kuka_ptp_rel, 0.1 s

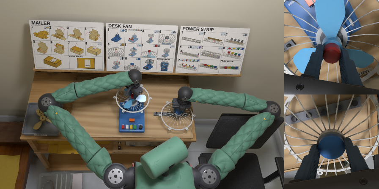R joints 109 51 -94 134 -74 89 -97, 531 -150 147, 0 0 -100, -2 -100 0, 43. L joints 107 49 -88 123 108 -96 -149, 601 150 208, 0 0 -100, 71 70 0, 28. Torso joints 508. Camera -361 220 1762, 53 -7 -85, -2 -100 7

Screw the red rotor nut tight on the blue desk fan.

R: PTP_REL {A1 0.37, A2 -0.42, A3 0.48, A4 -0.42, A5 0.73, A6 0.37, A7 0.09}
R: GRIP(33.1)
L: PTP_REL {A1 -0.01, A2 0.00, A3 -0.02, A4 -0.05, A5 0.07, A6 0.05, A7 -0.09}
L: GRIP(39.6)
